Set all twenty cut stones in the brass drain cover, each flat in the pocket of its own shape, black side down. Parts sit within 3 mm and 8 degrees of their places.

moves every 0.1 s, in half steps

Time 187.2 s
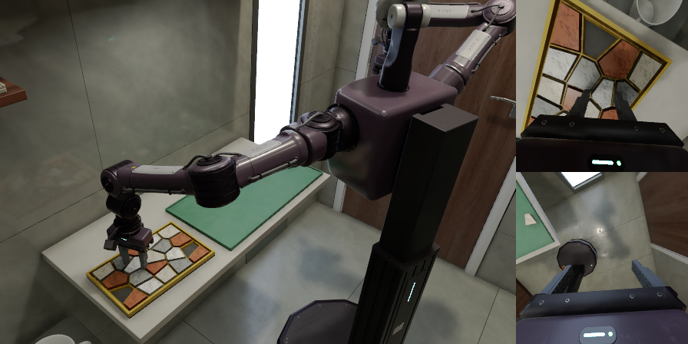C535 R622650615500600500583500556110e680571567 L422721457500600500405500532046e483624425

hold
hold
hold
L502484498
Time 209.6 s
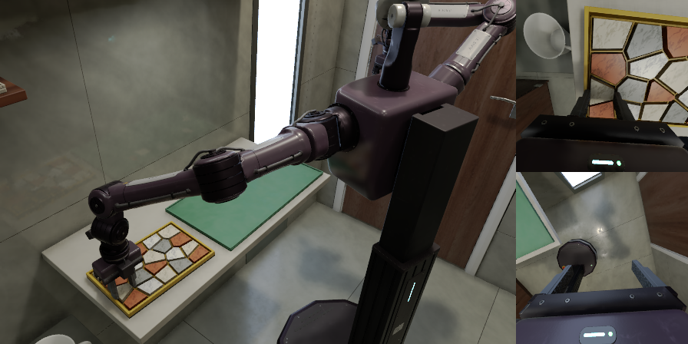C535 R622650615500600500583500556110e680571567 L420721434500600500566500575043e486619422

hold
hold
hold
hold
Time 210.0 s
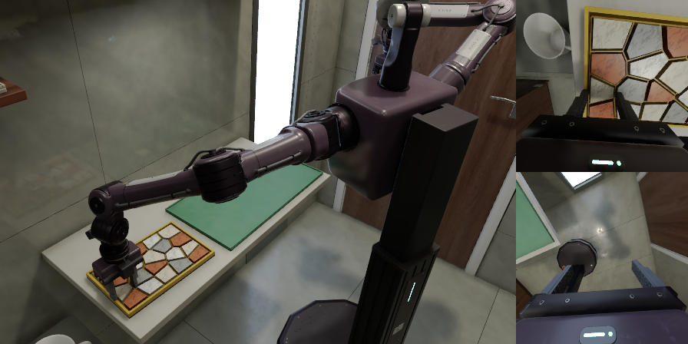C535 R622650615500600500583500556110e680571567 L420721434500600500566500575052e486619422

hold
L502484498
L502470498
L504468501
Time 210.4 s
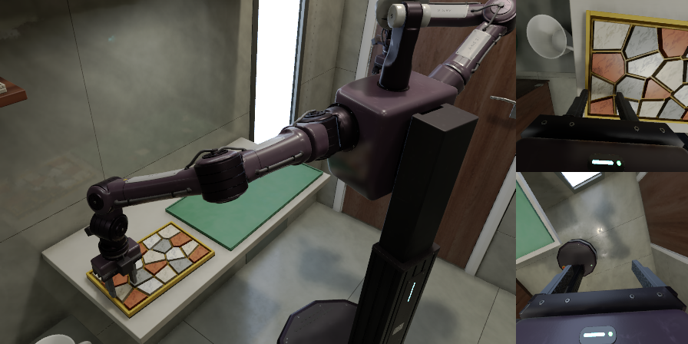C535 R622651615500600500583500556110e680571567 L420717434500600500566500575052e487618421

L506470501
L514460502
L525446507
L548430515e539458473
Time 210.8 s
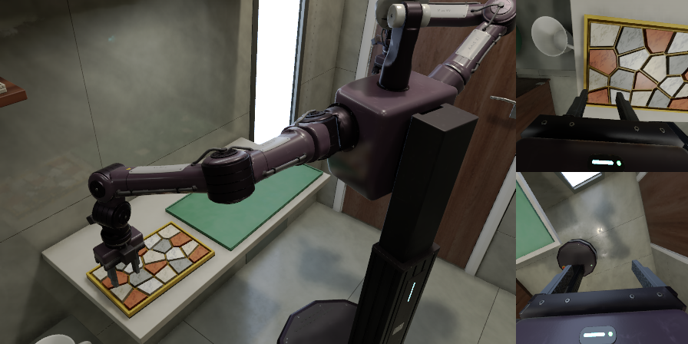C535 R622651615500600500583500556110e680571567 L424707435500600500566500575052e491616418

L569418521500498500540e554430471
L583422523500500500540e561422474
L584434527500500500540e560424484
L573452523500500498540e550432495
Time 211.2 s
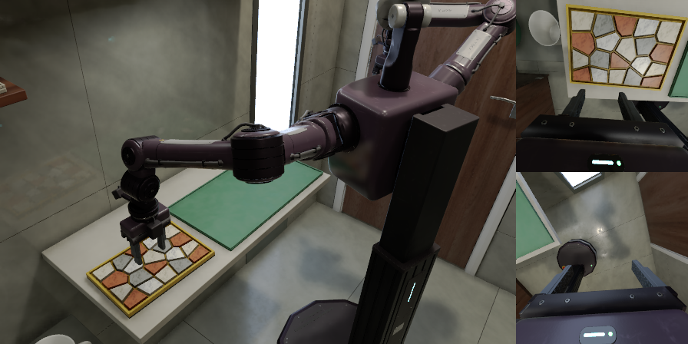C535 R623651615500600500583500556110e680571567 L441692440499600500565501576068e504600412

L558468518500500498540e539452499
L536482513502500498535
L519492506
hold
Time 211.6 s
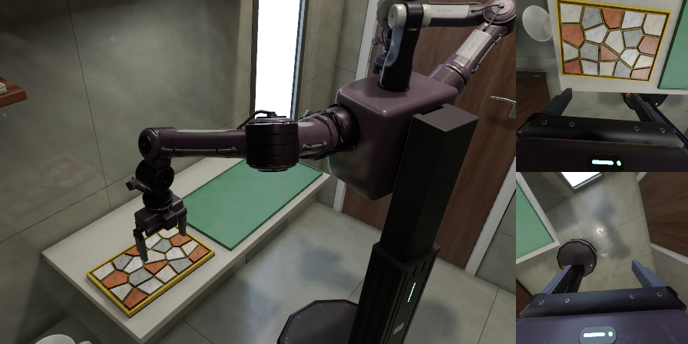C535 R622651615500600500583500556110e679571567 L447688443500600500566500575110e510593411

L502498498500500500500
L502498498
hold
hold
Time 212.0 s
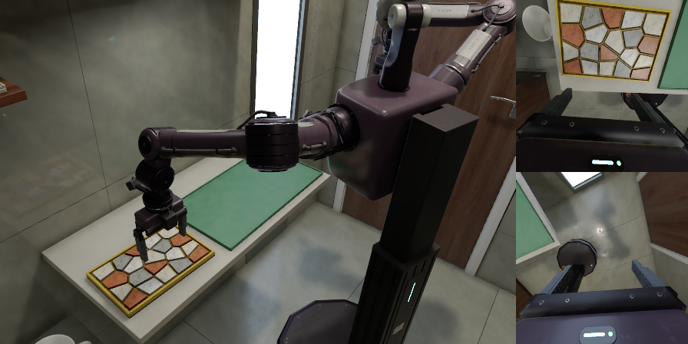C535 R622651615500600500583500556110e679571567 L447688443500600500566500575110e510593411

hold
hold
hold
hold
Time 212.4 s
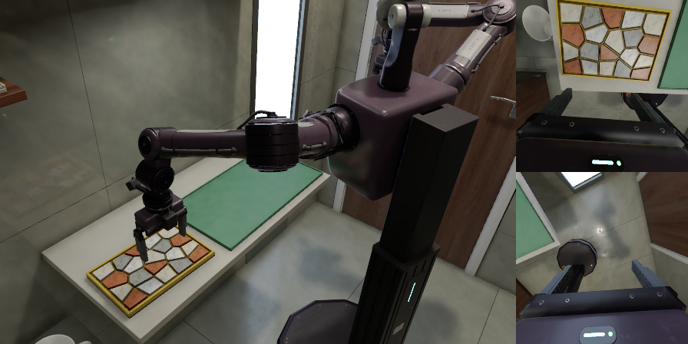C535 R622651615500600500583500556110e679571567 L447688442500600500566500576110e510593411

hold
hold
hold
hold
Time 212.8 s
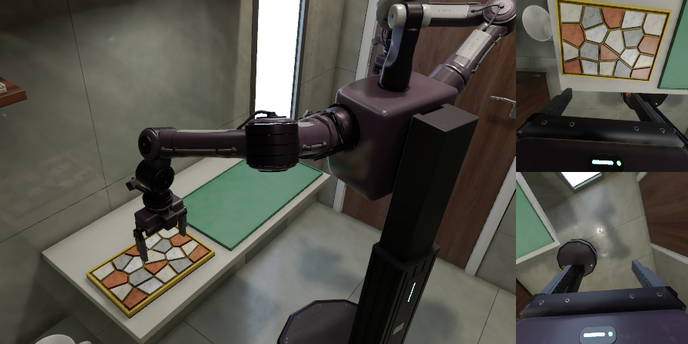C535 R622651615500600500583500556110e679571567 L447688442500600500566500576110e510593411

hold
hold
hold
hold
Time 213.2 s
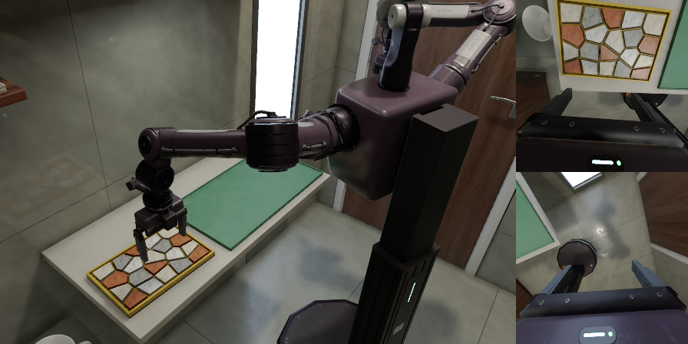C535 R622651615500600500583500556110e679571567 L447688442500600500566500576110e510593411

done
